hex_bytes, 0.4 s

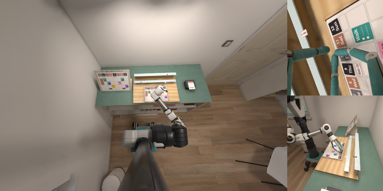R 221 1134 583, 21 80 57, -72 52 -47, 8, tips 0 -19 198, 5 2 198, -5 2 198. Base. Camera 1194, 0 93 38, 100 0 0

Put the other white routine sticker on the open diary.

85F7298639F36585A4F8C800800800800800800800800800800800800
